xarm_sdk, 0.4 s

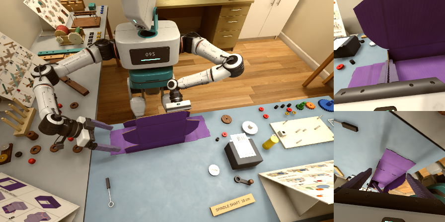R 501 -219 81, -9 63 -77, -93 -33 -15, 128. L 502 118 33, 87 5 -49, 6 -100 0, 2. Base. Camera 879 -30 771, -58 10 -81, 15 99 1
right.set_servo_cartesian([500.6, -218.7, 80.8, -168.8, 38.0, -63.7])
right.set_gripper_position(850)
left.set_servo_cartesian([501.9, 118.1, 32.6, 179.5, -61.0, 3.8])
left.set_gripper_position(14)
base.move(0.0, 0.0, 0.0)

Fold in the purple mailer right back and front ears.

right.set_servo_cartesian([511.1, -200.3, 37.8, -166.9, 39.1, -61.5])
left.set_servo_cartesian([502.0, 119.2, 24.5, 180.2, -60.0, 3.3])
left.set_gripper_position(2)
